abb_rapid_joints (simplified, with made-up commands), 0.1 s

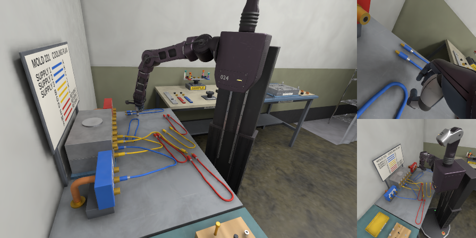R joints 32 80 -123 64 -110 26 -24, 49 -650 36, 3 -2 -100, -69 -72 -1, 12, tips 14 22 90, 14 57 91, 6 37 62, -8 34 56, -18 33 50. Torso joints 841. Base. Camera 821 202 572, -76 -48 -44, -57 82 7
MoveAbsJ [31.7,79.6,-123.5,64.0,-109.6,26.5,-23.8], v10, fine, tool0;
g_MoveTo 11.6;
Set_thumb [14.2,22.4,90.2];
Set_index [14.3,56.5,91.4];
Set_middle [5.7,36.7,61.9];
Set_ring [-8.4,33.6,55.6];
Set_little [-18.1,32.9,50.5];
Set_torso [840.9];
Set_base [0.0,0.0,0.0];

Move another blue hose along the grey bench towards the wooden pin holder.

MoveAbsJ [28.1,74.0,-124.0,55.4,-104.8,22.2,-28.4], v400, fine, tool0;
g_MoveTo 11.8;
Set_thumb [14.2,22.9,90.4];
Set_index [13.9,56.2,91.3];
Set_middle [5.7,36.7,62.0];
Set_ring [-8.4,33.7,55.7];
Set_little [-18.2,32.9,50.1];
Set_base [0.1,-0.1,0.0];
